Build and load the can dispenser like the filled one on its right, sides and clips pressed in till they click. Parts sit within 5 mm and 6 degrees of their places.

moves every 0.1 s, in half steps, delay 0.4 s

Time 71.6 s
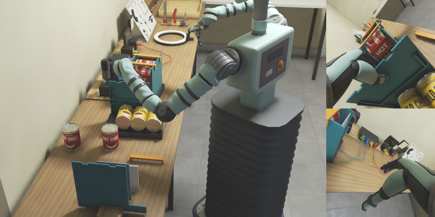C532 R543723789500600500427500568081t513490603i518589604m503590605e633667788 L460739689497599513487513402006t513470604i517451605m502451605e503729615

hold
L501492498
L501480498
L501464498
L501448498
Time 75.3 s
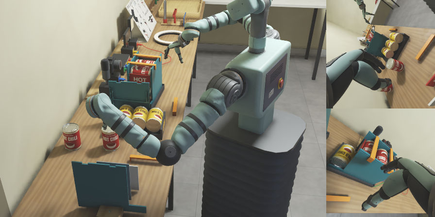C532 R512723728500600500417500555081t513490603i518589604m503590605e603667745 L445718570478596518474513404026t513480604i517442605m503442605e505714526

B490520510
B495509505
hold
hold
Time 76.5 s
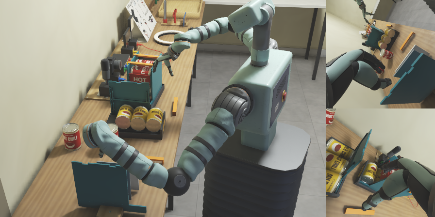C532 R500723695500600500412500548081t513490603i518589604m503590605e587667716 L447718533477596516482513402026t513480604i517442605m503442605e511714489

L504534498
L504544498
L498550499
L494550501e505534528
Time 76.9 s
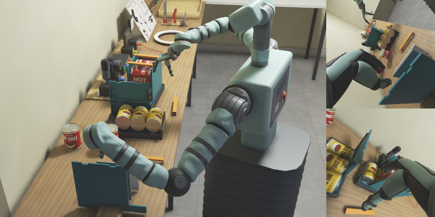C532 R500723695500600500412500548081t513490603i518589604m503590605e587667716 L447720533477596516482512402026t513480604i517442605m503442605e511715490

L493544503
L492536504
L496524502
L499514502
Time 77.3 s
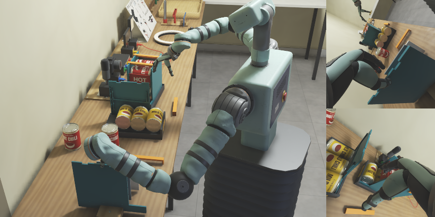C532 R500723695500600500412500548081t513490603i518589604m503590605e587667716 L446730533477596517482513402026t513480604i517442605m503442605e513721492

L500506500
hold
hold
Lt500497500i500503500m500503500
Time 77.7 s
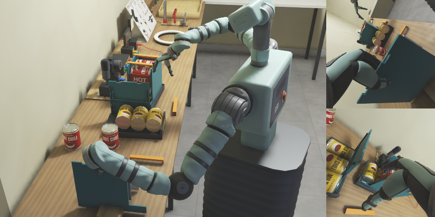C532 R499723695500600500412500548081t513490603i518589604m503590605e587667716 L445738533477596517482513402026t513480604i517442605m503442605e514726497

Lt500495500i500505500m500505500
Lm500505500
Lt500495500i500505500m500506500
Lt500496500i500505500m500506500
Lt500496500i500505500m500506500
Lt500496500i500505500m500506500
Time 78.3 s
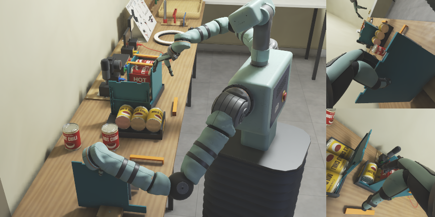C532 R500723695500600500412500548081t513490603i518589604m503590605e587667716 L444739533477596516482512402022t513478604i517444605m503444605e514726497

Lt499496500i500505500m500506500
Lt499496500i500505500m500506500
Lt500499500i500506500m501501499
Lt501491497i500505498m501504498
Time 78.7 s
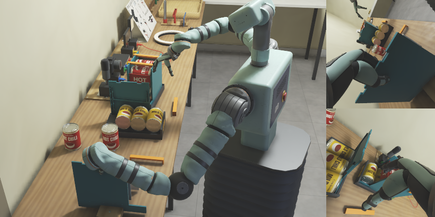C532 R500723695500600500412500548081t513490603i518589604m503590605e587667716 L444739533477596516482512402010t513473604i517450605m503451606e514726497

Lt503474488i499515492m501509495
Lt506461475i498524484m501515491
Lt507459472i498527482m501516490
L504494501m501517490
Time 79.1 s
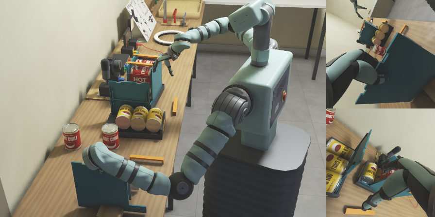C532 R500723695500600500412500548081t513490603i518589604m503590605e587667716 L444739533477596516482512402004t513471605i518455606m503455606e514726497

L504484501
L503474500
L503468500
L503466500
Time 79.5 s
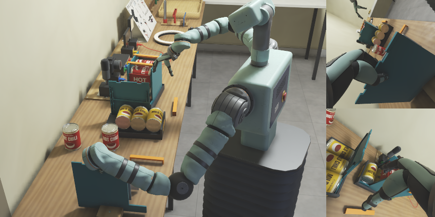C532 R499723695500600500412500548081t513490603i518589604m503590605e587667716 L444739533477596516482512402000t513468604i517456605m503456605e514726497

L503468502
L503476502
L503484500
hold
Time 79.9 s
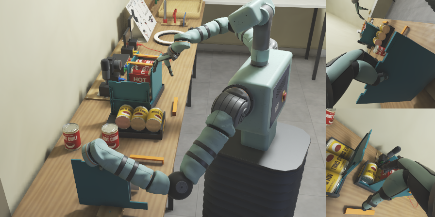C532 R500723695500600500412500548081t513490603i518589604m503590605e587667716 L444734533477596516482512402000t514468604i518456605m504456606e513724496

hold
L504496501
L504492501
L504474501
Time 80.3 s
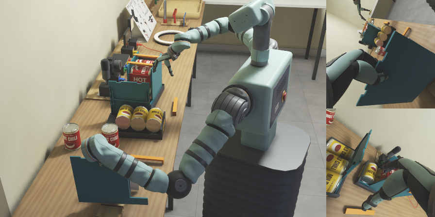C532 R500723695500600500412500548081t513490603i518589604m503590605e587667716 L444731533477596516482512402000t514468604i518456605m504456606e512721494

L504452501
L503428500e481464489
L503408500
L503396502500500503500
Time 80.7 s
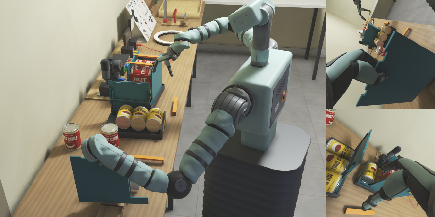C532 R499723695500600500412500548081t513490603i518589604m503590605e587667716 L444730533477596517482513402000t514468604i518456605m504456606e512721494

L503392502
L504390505
L506392512e473428496
L508398530e470436508
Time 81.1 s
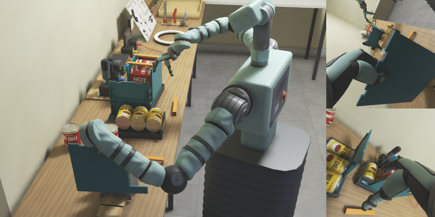C532 R499723695500600500412500548081t513490603i518589604m503590605e587667716 L444714533477596516482512402000t514468604i518456605m504456606e508713490

L508410550
L511438574
L511466594
L513492603500500503500
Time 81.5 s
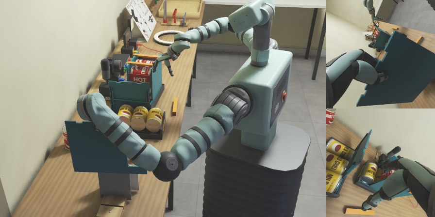C532 R500723695500600500412500548081t513490603i518589604m503590605e587667716 L445690535476596516482512402000t514468604i518456605m504456606e503696487

L513510605e465526556
L512520604
L512524604
L514526604
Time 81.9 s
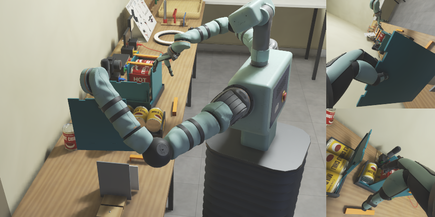C532 R500723695500600500412500548081t513490603i518589604m503590605e587668716 L446680552476596516482511402000t514468604i518456605m504456605e496687492

L514526604503502502500e474532570
L513526603e477534577
L513526603500500503500e480528579
L513526605
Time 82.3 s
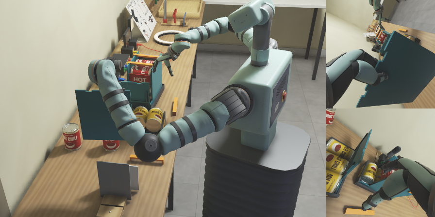C532 R499723695500600500412500548081t513490603i518589604m503590605e587667716 L448685575476596515482511402000t514468604i518456605m504456605e489691504

L513526605
L513526603
L513526603
L513526603e503520588
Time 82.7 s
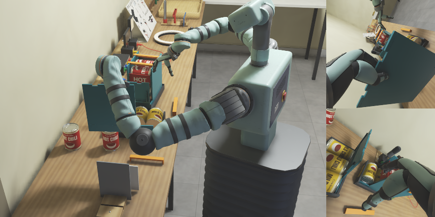C532 R500723695500600500412500548081t513490603i518589604m503590605e587667716 L450691597475596515482511402000t514468604i518456605m504457605e484697519

L514526601t504461473m501516489e509518590
L516526602502502504500
L514526604
L514526601
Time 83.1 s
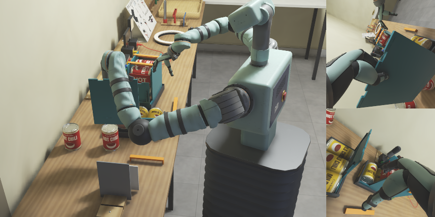C532 R500723695500600500412500548081t513490603i518589604m503590605e587667716 L451698620475596515482511402000t514468604i518456605m504457605e482700536

L513528593
L507550562500500500500
L503572527501500498500
L500578507502500497500
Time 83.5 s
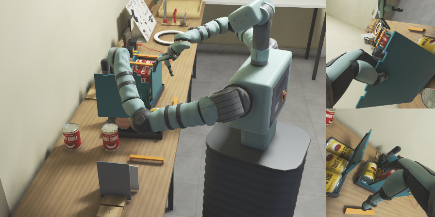C532 R500723696500600500412500548081t513490603i518589604m503590605e587667716 L453704643474595516481511402000t514468604i517456605m503457605e484701555

L497572500501500496500
L498554499
L501534498
L503516500500500500500
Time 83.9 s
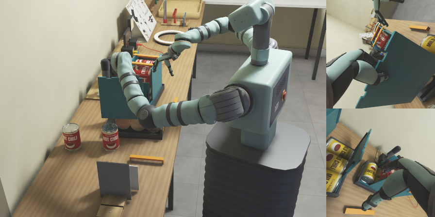C532 R500723696500600500412500548081t513490603i518589604m503590605e587667716 L454717655475596515481511402000t514468604i517456605m503457605e488704565

hold
hold
hold
hold
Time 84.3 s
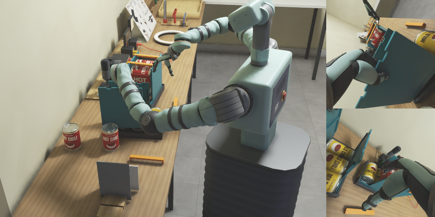C532 R500723696500600500412500548081t513490603i518589604m503590605e587667716 L453728655477596515482511402000t514468604i517456605m503457605e491710565

hold
L501494496
L502494494
hold
hold
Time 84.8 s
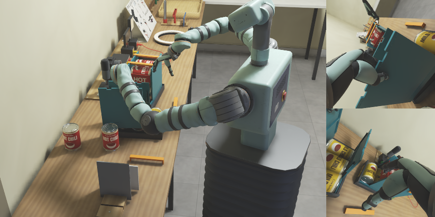C532 R500723696500600500412500548081t513490603i518589604m503590605e587667716 L453729655477596515482511402000t514468604i517456605m503457605e491710566

hold
L501498496495506497500
L502500497492510494500
L504500498496506495500
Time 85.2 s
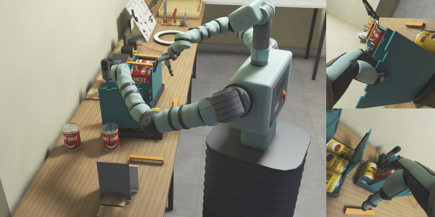C532 R500723696500600500412500548081t513490603i518589604m503590605e587667716 L453728655477596515482511402000t514468604i517456605m503457605e491710565

L508500496
L511500495
L512500497
L508504496
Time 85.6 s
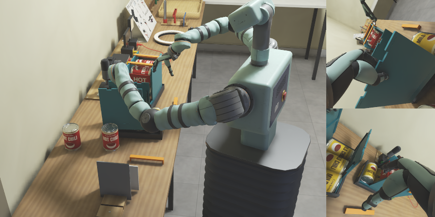C532 R500723696500600500412500548081t513490603i518589604m503590605e587667716 L453729655480597513478508403000t514468604i517456605m503457605e491708567

L501506498498502499500
L499502504
L503496510500500500500t504461473m502515491
L505494511
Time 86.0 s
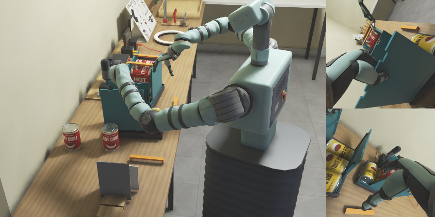C532 R500723696500600500412500548081t513490603i518589604m503590605e587667716 L455730654481597513477509403000t514468604i517456605m503457605e491709566

L503496510
L502500504
L501506498
L502512494502500501500
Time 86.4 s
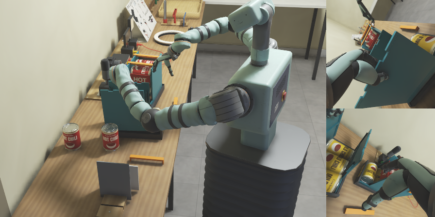C532 R500723696500600500412500548081t513490603i518589604m503590605e587667716 L455732656482598513477508403000t514468604i517456605m503457605e491709568

L503514492
L507514490501500506500
L510512490501500508500
L510510493
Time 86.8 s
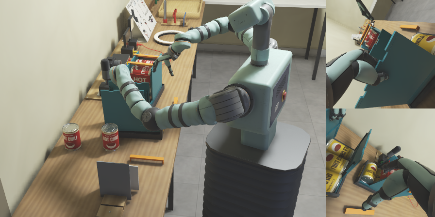C532 R500723696500600500412500548081t513490603i518589604m503590605e587667716 L455733657482597512477508403000t514468604i517456605m503457605e492708569

L508508496500500503500
L507504497
L504498498
hold
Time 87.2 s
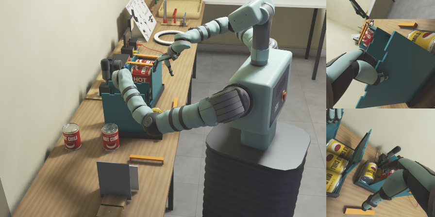C532 R500723696500600500412500548081t513490603i518589604m503590605e587667716 L456737656478597513477508403000t514468604i517456605m503457605e493712567

hold
L502496497
L502500497
L502504497
L502508497
